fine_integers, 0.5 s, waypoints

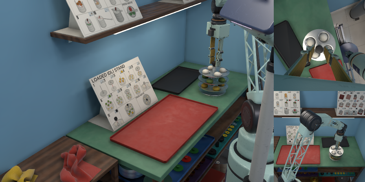R 455 -564 1028, 0 0 -100, -86 50 0, 46. Camera -175 1226 1715, 51 -74 -43, -83 -56 -2
45453,-56406,102839,-15663,27220,56,4638

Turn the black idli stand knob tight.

45458,-56439,102795,-24747,19363,65,4642
